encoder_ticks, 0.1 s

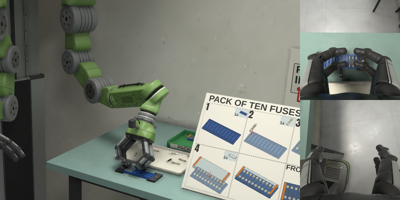R joints 58 -37 33 125 90 -140 95, 321 -320 56, 53 20 -82, 15 -98 -13, 126, tips 18 -74 147, 18 74 147, -18 74 147, -18 -74 147. L joints -8 -2 49 59 70 -117 62, 543 1 24, 8 -53 -84, -99 -16 1, 13, tips 18 15 131, 18 -15 131, -18 -14 131, -18 17 133. Torso joints 655. Base. Camera 1387 -953 590, -61 75 -26, 77 64 4
2710,1623,2423,3475,3074,453,3129,126,18,-74,147,18,74,147,-18,74,147,-18,-74,147,1957,2027,2610,2714,2849,719,2754,13,18,15,131,18,-15,131,-18,-14,131,-18,17,133,655,0,0,2048

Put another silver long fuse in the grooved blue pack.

2713,1621,2424,3476,3075,452,3128,126,18,-74,147,18,74,147,-18,74,147,-18,-74,147,1973,1953,2684,2757,2865,646,2816,13,18,15,131,18,-15,131,-18,-15,131,-18,16,132,655,0,0,2048
